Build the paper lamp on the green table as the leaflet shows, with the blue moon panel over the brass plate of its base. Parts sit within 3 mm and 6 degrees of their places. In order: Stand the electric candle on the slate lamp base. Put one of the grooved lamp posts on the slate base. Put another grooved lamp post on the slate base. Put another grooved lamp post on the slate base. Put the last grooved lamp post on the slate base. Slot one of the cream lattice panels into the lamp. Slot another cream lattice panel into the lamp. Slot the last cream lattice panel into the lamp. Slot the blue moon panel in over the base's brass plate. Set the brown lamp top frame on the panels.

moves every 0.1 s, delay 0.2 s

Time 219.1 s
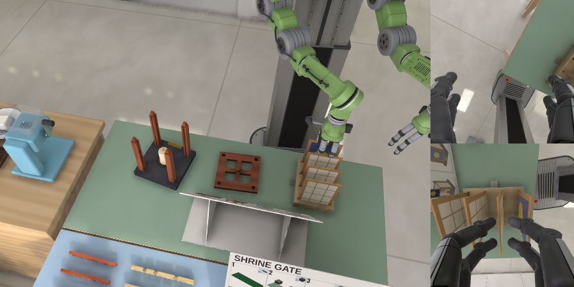C553 R594757438500600501522499597016t518484647i518516646m482516646r482484647e567703510 L669753441500600500403500477126t518574647i518426647m482426647r482574647e657705516

hold
hold
hold
R499501500500499500500
R499503498
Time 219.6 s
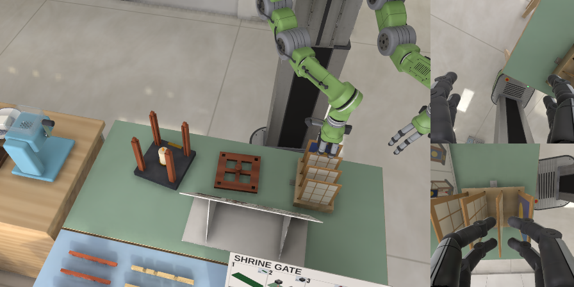C553 R595758439500600500522499597016t518484647i518516646m482516646r482484647e567704510 L669753441500600500403500477126t518574647i518426647m482426647r482574647e657705516

R499507498
R498510498499499500500
R498514499
R499514501t500503500i500498500m500497500r500503500
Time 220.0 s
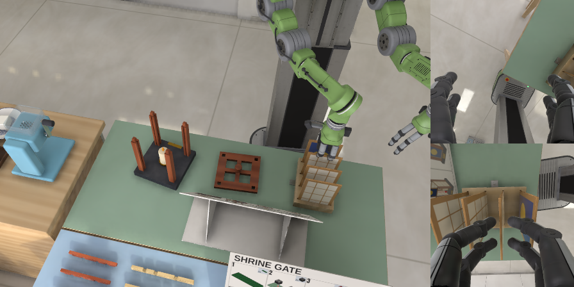C553 R594761437500600500521500598016t518484647i518516646m482516646r482484647e567705509 L669753441500600500403500477126t518574647i518426647m482426647r482574647e657705516

R500511502t500505500i500496500m500495500r500505500
R500507501t500505500
R500503501500500500500t500505500i500496500m500495500r500505500
Rt500505500i500496500m500495500r500505500
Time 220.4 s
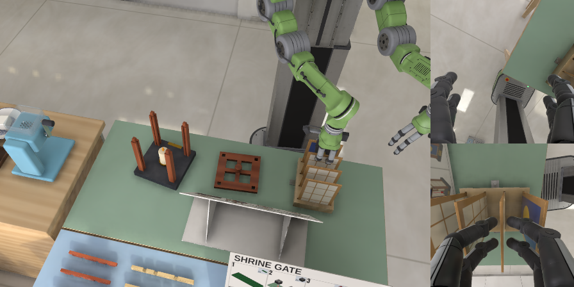C553 R594766437500600500521500598010t518488647i518514646m482513647r482487647e567707510 L669753441500600500403500477126t518574647i518426647m482426647r482574647e657705516

Rt500505500i500496500m500495500r500505500
Rt500505500i500495500m500495500r500505500
Rt500501500i500499500m500498500r500501500
R499500501t500506497i500492497m500491496r500508496
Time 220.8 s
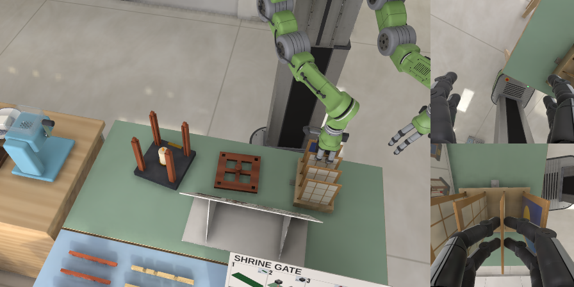C553 R594766437500600500521500598001t518493647i518510647m482509647r482492647e567707510 L669753441500600500403500477126t518574647i518426647m482426647r482574647e657705516

Rt500511494i500485492m500484491r500515492
Rt500514492i500480489m500479488r500520489
R499499501i500481490m500480489
R499494501i500482491
R500489501
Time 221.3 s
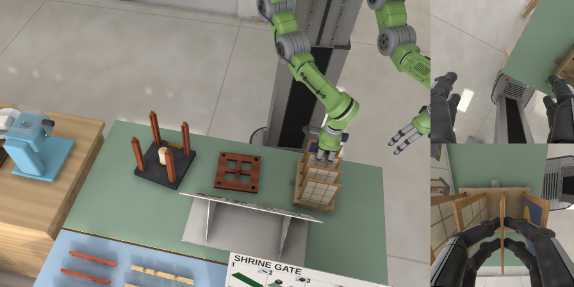C553 R594767437500600500521500598000t518494646i518508646m482508646r482493646e567707509 L669753441500600500403500477126t518574647i518426647m482426647r482574647e657705516

R500482501
R499477501
R499480501
R500486501
